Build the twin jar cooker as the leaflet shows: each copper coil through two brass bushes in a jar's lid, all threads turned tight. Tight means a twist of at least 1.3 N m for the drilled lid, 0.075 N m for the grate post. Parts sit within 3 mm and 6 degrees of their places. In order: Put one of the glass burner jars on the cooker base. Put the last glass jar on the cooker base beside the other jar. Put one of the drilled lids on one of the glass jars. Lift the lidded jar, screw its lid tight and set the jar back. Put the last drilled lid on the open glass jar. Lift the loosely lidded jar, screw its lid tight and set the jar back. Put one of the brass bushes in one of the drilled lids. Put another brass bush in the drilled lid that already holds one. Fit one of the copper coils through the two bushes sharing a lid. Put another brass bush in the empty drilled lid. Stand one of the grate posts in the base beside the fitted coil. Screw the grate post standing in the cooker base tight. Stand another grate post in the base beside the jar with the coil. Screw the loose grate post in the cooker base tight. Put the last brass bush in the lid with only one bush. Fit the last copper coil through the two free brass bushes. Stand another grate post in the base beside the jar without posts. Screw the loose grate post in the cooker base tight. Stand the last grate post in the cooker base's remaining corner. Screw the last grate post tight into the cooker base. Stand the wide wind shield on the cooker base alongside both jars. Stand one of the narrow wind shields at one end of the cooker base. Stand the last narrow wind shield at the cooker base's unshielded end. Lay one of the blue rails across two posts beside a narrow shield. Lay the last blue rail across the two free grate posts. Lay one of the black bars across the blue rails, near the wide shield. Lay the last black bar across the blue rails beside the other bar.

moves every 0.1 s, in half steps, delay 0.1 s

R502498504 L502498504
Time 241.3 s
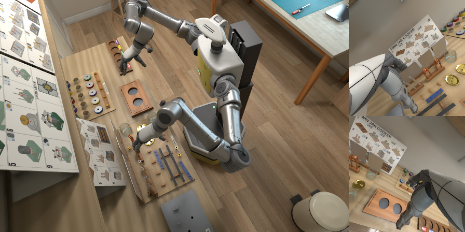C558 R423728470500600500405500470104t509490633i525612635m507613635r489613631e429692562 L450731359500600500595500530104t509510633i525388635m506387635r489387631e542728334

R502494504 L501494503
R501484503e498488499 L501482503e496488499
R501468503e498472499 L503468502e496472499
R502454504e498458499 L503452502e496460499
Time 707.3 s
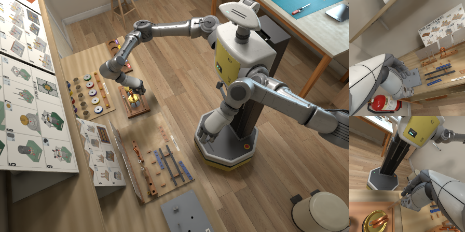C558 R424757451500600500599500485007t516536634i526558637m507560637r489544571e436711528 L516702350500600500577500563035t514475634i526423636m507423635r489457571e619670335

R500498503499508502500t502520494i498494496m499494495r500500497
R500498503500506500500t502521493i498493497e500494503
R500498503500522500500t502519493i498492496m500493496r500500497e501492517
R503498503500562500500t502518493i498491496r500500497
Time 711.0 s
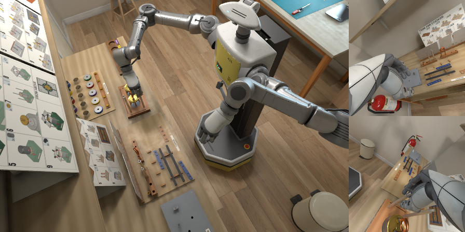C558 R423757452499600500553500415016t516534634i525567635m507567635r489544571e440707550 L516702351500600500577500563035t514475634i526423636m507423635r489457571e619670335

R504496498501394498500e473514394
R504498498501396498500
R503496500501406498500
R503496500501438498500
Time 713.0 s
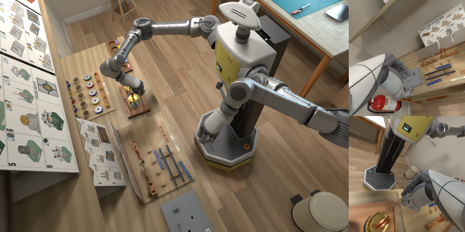C558 R424757451500600501592500460003t517541634i526560635m506559635r489544568e437709538 L516702350500600500577500563035t514475634i526423636m507423635r489457571e619669335

R502498504497614500500t502519493i498490496m500491496r500500497
R502498504497614500500t502522491i497489495m500490494r500500497
R500498503499614502500t502524490i497487495m500488494r500501497
R502498501499610502500t502524490r500501497
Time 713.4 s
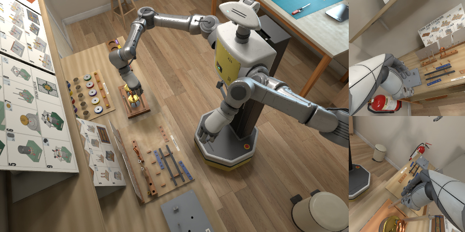C558 R424757452500600502535502406002t517541634i526560635m507560635r489544564e443704557 L516702351500600500577500563035t514475634i526423636m507423635r489457571e619669335

R502498501496604502500t502523490r500501497
R503498503496604502500t502524490r500501498e510526525
R502498501499610502500t502524490
R503498500499614502500t502524490r500501499
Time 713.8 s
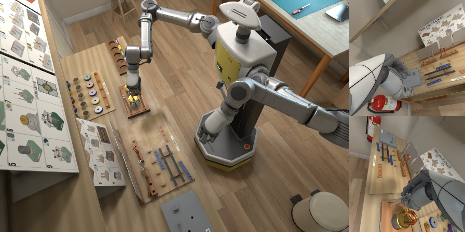C558 R424757452500600501471501404002t517541634i527559636m507560636r489545561e446703563 L516702351500600500577500563035t514475634i526423636m507423635r489457571e619670335

R500498500499614502500t502524490
R500498500500616503500t502524490
R500498500502614501500t502524490e466508399
R500496500502582501500t502524490
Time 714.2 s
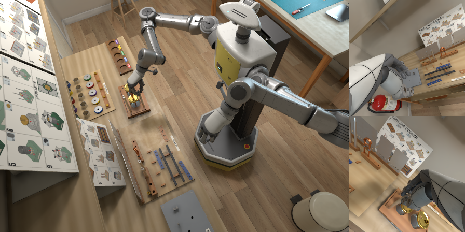C558 R424757452501600499406500465002t517541634i526559635m507559635r489546560e440711548 L516702351500600500577500563035t514475634i526423636m507423635r489457571e619670335

R499496502503540503500t502524490
Rt502525490i497489495
Rt502525490
Rt502522491i497490496m499490495
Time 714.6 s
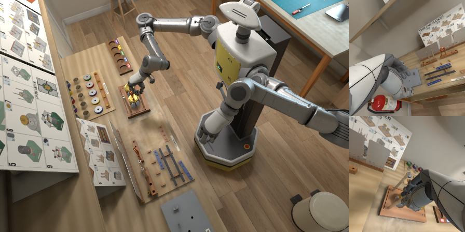C558 R424757451500600500400499491002t517540634i526558635m507559635r489546560e438711543 L516702350500600500577500563035t514475634i526423636m507423635r489457571e619669335

R497496503501498498500t501510497i498496499m499495498
R497496503501494498500t500499500i500501500m500501500
R497498503500466500500
R499498504500428500500i500501500e517490565
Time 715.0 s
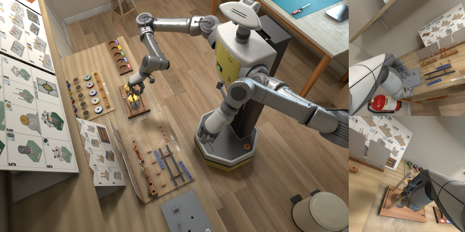C558 R424757451500600500401500488006t516538635i526559635m507560636r489546560e439711545 L516702350500600500577500563035t514475634i526423636m507423635r489457571e619669335

R500498506500404500500t500501499i500501500m500501500
R500500506500396500500t500500499i500502500m500502500
R500500503498394499500t499496500i500507500m500507500r500499502e527474560
R500498503498394499500i500507500m500506500r500499505
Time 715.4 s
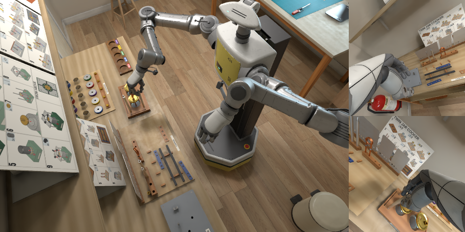C558 R424757451500600501429501430009t516537634i527562635m507562636r489546560e444707560 L516702351500600500577500563035t514475634i526423636m507423635r489457571e619670335

R500496503497396497500t500498500i499505500r500499506
R500496503497396497500i499501500r500499506
R499496502498396499500t500501500r500499505
R500496500497396500500i500499500r500499504
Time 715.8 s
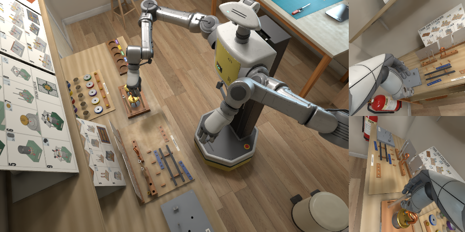C558 R424758452500600501494501400017t516534634i526567635m507567636r489544568e445701561 L516702351500600500577500563035t514475634i526423636m507423635r489457571e619670335

R501496498497396497500
R504496498500396497500
R504496498500394497500r500500501
R506498500501394498500
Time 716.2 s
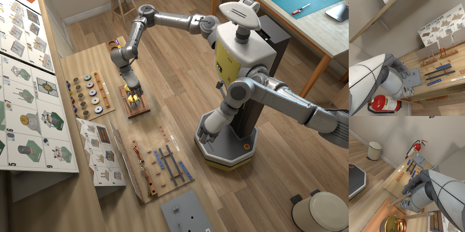C558 R423757452499600500562501421016t516534634i526567635m507567636r489544571e439707547 L516702351500600500577500563035t514475634i526423636m507423635r489457571e619670335

R506498500501394498500e477514392
R503496500501396498500
R503496500501424498500
R504498501501462498500
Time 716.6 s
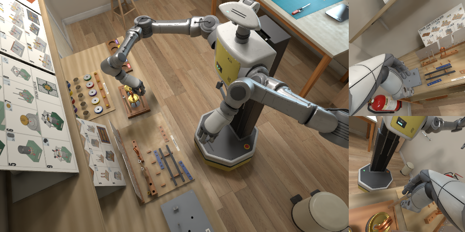C558 R423757452500600499598500481016t516534634i526567635m507567636r489544571e436709529 L516702350500600500577500563035t514475634i526423636m507423635r489457571e619669335

hold
hold
R502498501500502500500t500501500m499499500
R502498501500506500500t501504500i500496500m499495500
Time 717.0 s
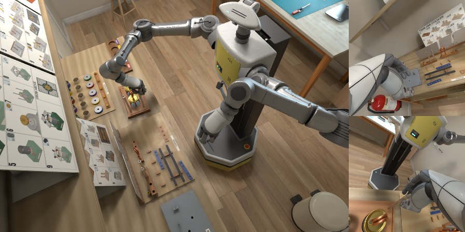C558 R424757452500600500599500490016t516535634i526567635m507567636r489544571e436709527 L516702351500600500577500563035t514475634i526423636m507423635r489457571e619669336

R502498501500508500500t501505500i500495500m500494500
R500498503500508500500t501505500i500495500m500494500
R502498504500506500500t501504500i500495500m500494500
R503498503500506500500t500499500m500499499
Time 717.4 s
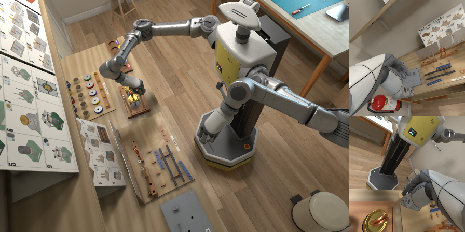C558 R423757451500600500599500485007t517539635i526562636m507562636r489544571e436709528 L516702350500600500577500563035t514475634i526423636m507423635r489457571e619669335

R503500503500508500500t501509497i499496498m500495497r500500499e499494504
R500500503500516500500t502520493i498493497m499491495r500500497
R500498503500550500500t502523491i498492496m499489495
R502498504500588500500t502517493i498493497m500492496r500500497
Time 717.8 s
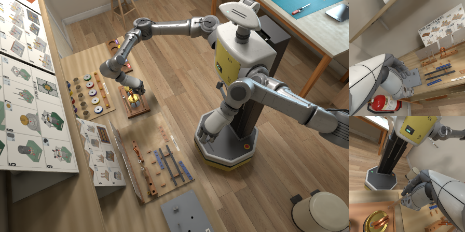C558 R423757451500600500597500475003t517541634i526560635m506560635r489544569e437708533 L516702350500600500577500563035t514475634i526423636m507423635r489457571e619670335

R503498505499610502500t502518493i498491497m500491496r500500497e520488605
R502498504499614502500t502520492i498490496m500490495r500500497 Le491508492
R502498504497614500500t502523491i497488496m499489495r500500497
R500498503497614500500t502524490i497488495m499488494r500501497e531464580
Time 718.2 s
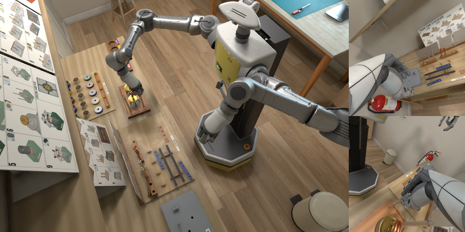C558 R423757452500600502553502415002t517541634i526560635m507560635r489544566e441704553 L516702351500600500577500563035t514475634i526423636m507423635r489457571e619670335

R500498503499610502500t502524490r500501497
R502498501497604503500t502523490r500501497e520488544
R503498500496604502500t502523490i496488495e509534521
R501498498496610502500t502523490r500501498
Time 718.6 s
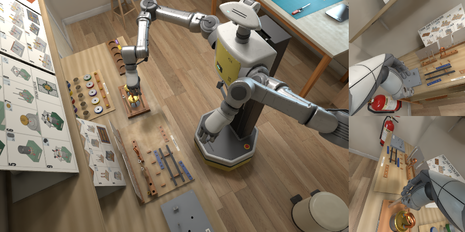C558 R424757452500600502480502402000t517542634i527560635m506556634r489545562e446702563 L516702351500600500577500563035t514475634i526423636m507423635r489457571e619670335

R501498498499614502500t502523490r500502499
R498498499500614503500t502523490
R498498499500616503500t502523490
R497498500500614503500t502524490e466506402
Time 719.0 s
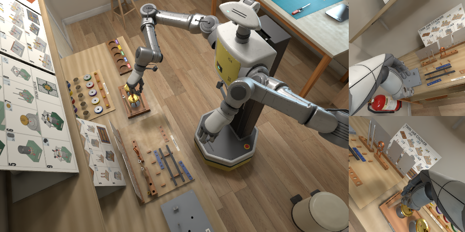C558 R424757452501600500416501446000t517542634i526561635m506556634r489547560e442710553 L516702351500600500577500563035t514475634i526423636m507423635r489457571e618670335

R497496500502582501500t502524490
R496496502503540503500t502524490
Rt502524490
Rt503524490m500493496
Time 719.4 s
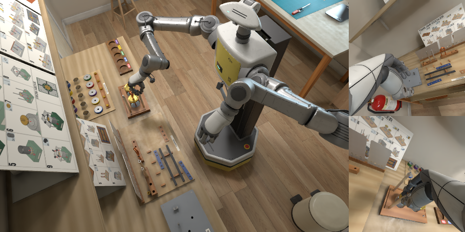C558 R424757451500600499400500491000t517541634i526560635m506555634r489547560e439710544 L516702350500600500577500563035t514475634i526423636m507423635r489457571e619670335

Rt502522491i498489496
R496496505503498500500t501510496i499495498m500497498
R496496502501494498500t500499500i499500500m499500500
R496498502501466498500i499501500m500501500
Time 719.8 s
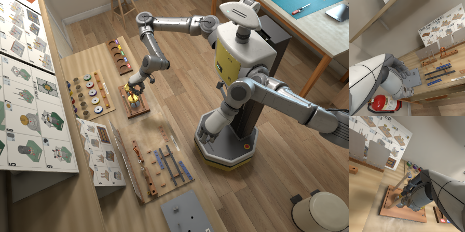C558 R424757451500600500400500490001t517540634i526560635m506556634r489547560e439709544 L516702350500600500577500563035t514475634i526423636m507423635r489457571e619670335

R497498503501430498500i500501500e516488564
R500498506500404500500t500501499i500502500m501502500
R500498506500396500500t500500499i500503500m500503500
R500498503500394500500t500497500i500506500m500508501r500499502
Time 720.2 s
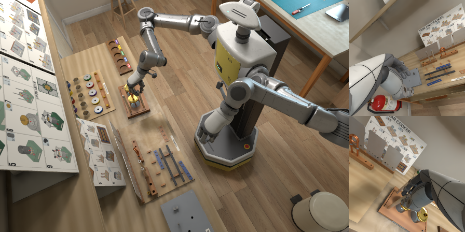C558 R424757451500600501412501452005t516538634i526562635m506557634r489547560e442707554 L516702351500600500577500563035t514475634i526423636m507423635r489457571e619669335

R502498501498394499500t499496500i500506500m500510501r500498505
R502498501497396497500i500503500m501508501r500499506
R499498502497400497500t500499500i500499500m501503501r500499506
R497496503498400499500r500499505
